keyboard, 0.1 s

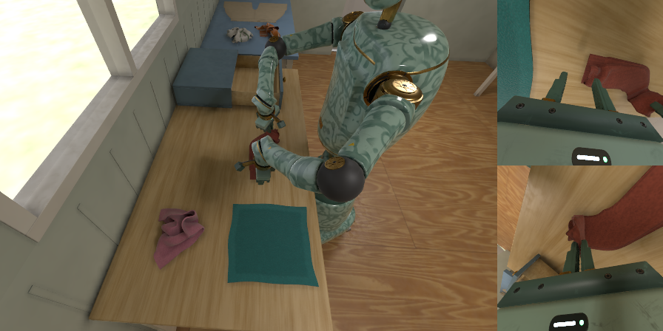R 108 721 802, 20 93 30, -57 35 -74, 5. L 60 740 556, -1 97 26, -3 -26 97, 47. Base. Camera 813, 1 77 63, 100 -2 0

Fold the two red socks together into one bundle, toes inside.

R> a6 f13 s7 i1 q1 l2 x2
